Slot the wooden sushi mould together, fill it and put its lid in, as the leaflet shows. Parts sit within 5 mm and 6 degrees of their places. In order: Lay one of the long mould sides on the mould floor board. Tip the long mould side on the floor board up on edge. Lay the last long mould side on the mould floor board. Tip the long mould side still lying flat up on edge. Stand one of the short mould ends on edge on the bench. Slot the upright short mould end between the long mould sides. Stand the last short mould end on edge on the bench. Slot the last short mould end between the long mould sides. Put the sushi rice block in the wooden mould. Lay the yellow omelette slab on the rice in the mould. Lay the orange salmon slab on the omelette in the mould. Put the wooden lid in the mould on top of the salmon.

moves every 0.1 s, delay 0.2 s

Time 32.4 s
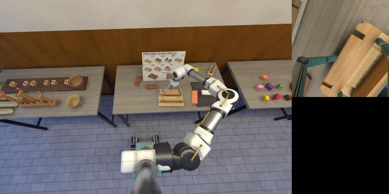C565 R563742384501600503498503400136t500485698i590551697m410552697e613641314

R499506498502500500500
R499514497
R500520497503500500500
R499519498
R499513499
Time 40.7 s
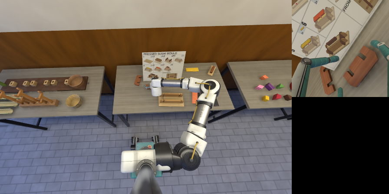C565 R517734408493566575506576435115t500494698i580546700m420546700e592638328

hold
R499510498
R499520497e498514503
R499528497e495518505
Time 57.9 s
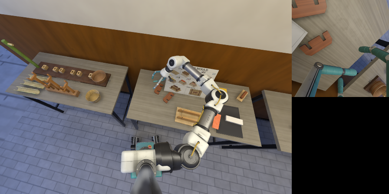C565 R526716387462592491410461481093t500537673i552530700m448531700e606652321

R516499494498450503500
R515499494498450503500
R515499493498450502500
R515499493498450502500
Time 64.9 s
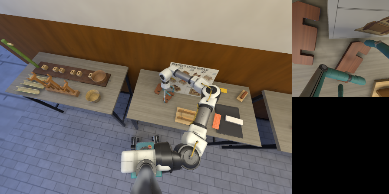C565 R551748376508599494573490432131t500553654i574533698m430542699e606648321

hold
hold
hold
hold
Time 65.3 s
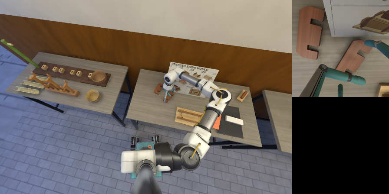C565 R550747375502600498573497432131t500553654i574533698m430541699e609648317

Ri499509502m495503501
hold
Ri500508501m495503500
Ri503504500m495503499
Ri503502500
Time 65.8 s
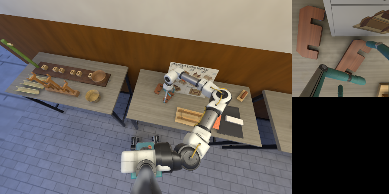C565 R550747375502600498573497432137t500553654i573541700m425544700e610648317

hold
hold
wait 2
R498502501495500494500
R497507504489500488500
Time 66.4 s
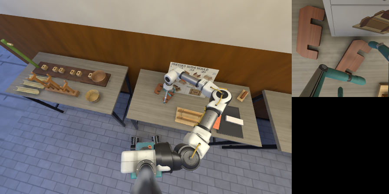C565 R550747375502600498573497432142t500553654i576544700m421546699e610648317

R496515508480499478500
R495520510475499472500
R495519509475499473500
R494514506480499477500
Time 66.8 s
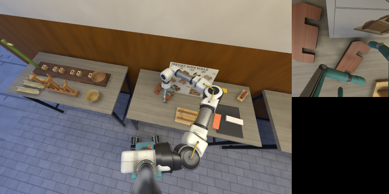C565 R551751376520596481571472435143t500553654i576544700m421546699e592650328

R497507503
R498503500495500492500
hold
R500499499500500499500
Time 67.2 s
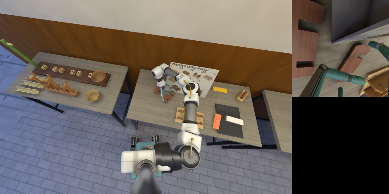C565 R552754376538585465563448443143t500553654i576544700m421546699e574657335

hold
hold
R499502499
R499506499
R499509499
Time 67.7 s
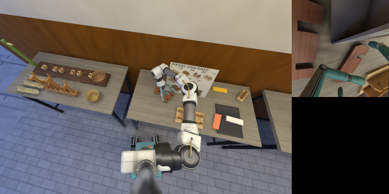C565 R552754377539585464563447443143t500553654i576544700m421546699e572657336

R500509499
hold
hold
hold
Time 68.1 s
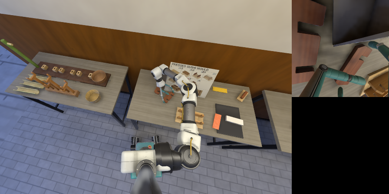C565 R552757377539585464563447443143t500553654i576544700m421546699e572659336

hold
Ri494497500m506497500
hold
Rm506496500
Ri498499500m505497500
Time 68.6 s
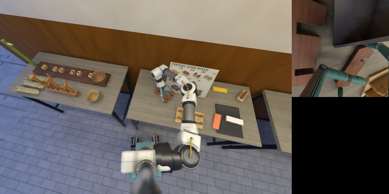C565 R552757377539585464563447443135t500553654i571541700m426543699e572659336

hold
Ri498499500m505497500
R499499499i497498500m506497501
Ri495498500m507496501
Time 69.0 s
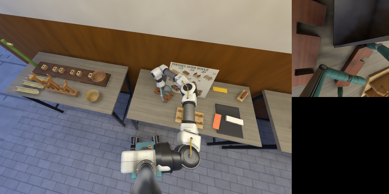C565 R552757377539585464563447443132t500553654i571541699m429541699e572659336

Ri494498501m508497502
Ri493499501
Ri492500502m509498503
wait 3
R500491497505500504500
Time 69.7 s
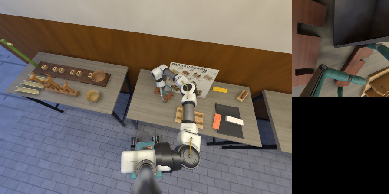C565 R552757377539585464563447443131t500553654i571541699m430540700e571659336

R500483496510500510500
R502473493518500519500
R503469490525500527500
R503467487530500533500
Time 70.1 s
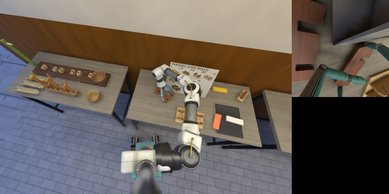C565 R552754376532590472567457439131t500553654i571541699m430539700e582654333

R503469485532501536500
R503472483533501537500
R503476482534500537500
R505480481534500538500
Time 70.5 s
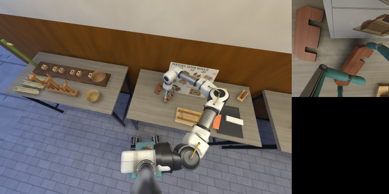C565 R550746375496600505573506432131t500553654i571541699m430539701e616649313

R505483480533500537500
R506486482530500533500
R506489485526500528500
R505492488522500524500
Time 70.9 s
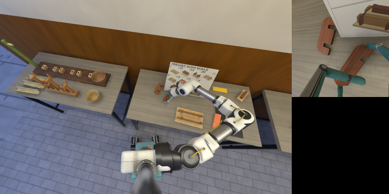C565 R548740372458583538561557444131t500553654i571541699m430539701e637656282

R504494492518501519500
R504496495514501514500
R503496497511501510500
R503499497508501507500
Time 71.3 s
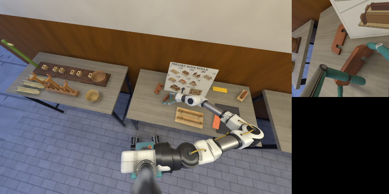C565 R549736370441561553545579459131t500553654i571541699m430540701e642660266

hold
R500499498
hold
R497497500501501500500
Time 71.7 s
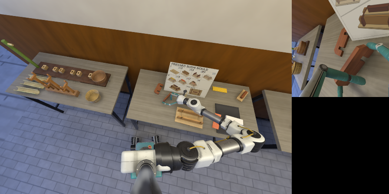C565 R550737370438554557539584464131t500553654i571541699m430540700e643662261

hold
hold
hold
R498500499501500500500
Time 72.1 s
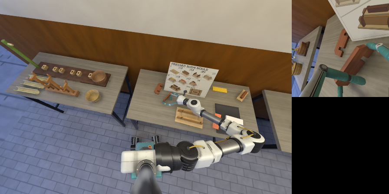C565 R550737370438553558539585464131t500553654i571541699m430540700e643663261

R499503498
R499504497501500500500
hold
hold
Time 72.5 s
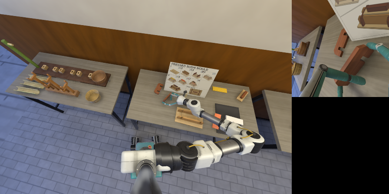C565 R550738369438552558539585465131t500553654i571541699m430540700e643664260

hold
hold
hold
hold
hold
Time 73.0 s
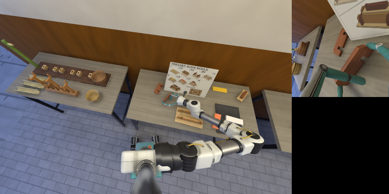C565 R550738369438552558539585465131t500553654i571541699m430540700e643664260

R497496501
hold
hold
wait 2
Ri505503501m496503501
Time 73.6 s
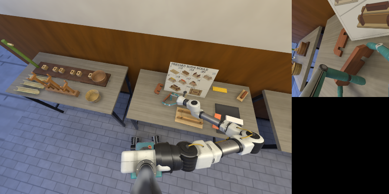C565 R550738369438552559539585465131t500553654i571541699m430540700e643664260

Ri503502501m497502501
Ri502501501m498501501
Ri506503500m493503499
Ri505503499m493504498
Ri504502499
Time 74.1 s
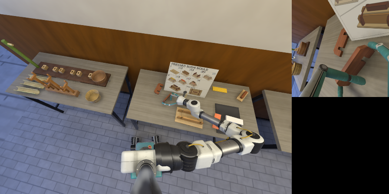C565 R550738369438552558539585465136t500553654i574543700m427542702e643664260

hold
hold
hold
R495495501
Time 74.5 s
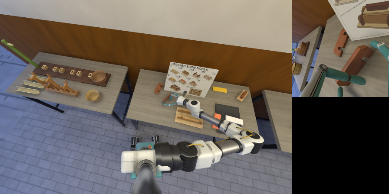C565 R550738369438552558539585465145t500553654i580546699m420546700e643664260

R494494501498499499500
R495494501497499497500
R498496501496500496500
R498497500496500496500e499488511
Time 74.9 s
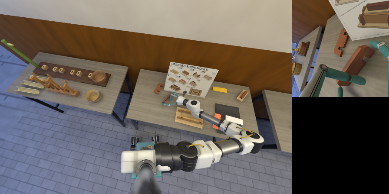C565 R549737370438553558539585465145t500553654i580546699m420546700e643663262

R497497500496500496500
R497497501496500496500
R496496501495500494500
R495495501491500491500
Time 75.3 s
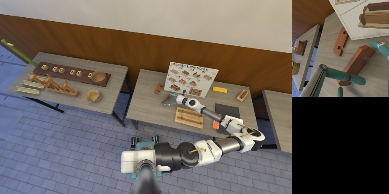C565 R549737370440557556542582461145t500553654i580546699m420546700e643659265

R495493503488500487500
R495493505486501484500e490482532
R495493506482501479500e484479544
R494492506477501474500
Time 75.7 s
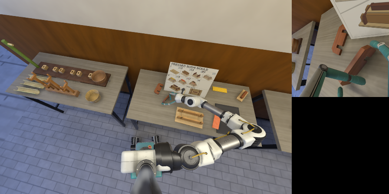C565 R548737370445567550550574455145t500553654i580546699m420546700e641654273

R494491507472502470500
R494491507470502467500
R495492505469502466500
R495493503468501465500
